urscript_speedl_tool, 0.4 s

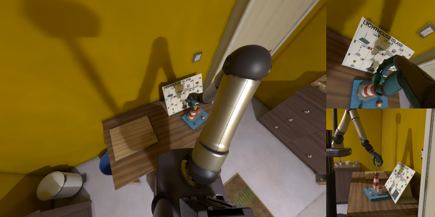R 213 693 518, -1 100 1, -18 -1 98, 31, tips 15 22 124, 24 68 126, 7 69 126, -10 43 56, -22 42 51. Base. Camera 1752, 0 83 56, 100 0 0

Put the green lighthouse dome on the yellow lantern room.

speedl(in_tool([-0.075, -0.002, 0.009, 0.02, 0.00, 0.07]), a=5)
rq_move(212)
set_thumb([0.000, 0.000, 0.000])
set_index([0.000, 0.000, 0.000])
set_middle([0.000, 0.000, 0.000])
set_ring([0.000, 0.000, 0.000])
set_little([0.000, 0.000, 0.000])
set_base([0.000, 0.000, 0.000])
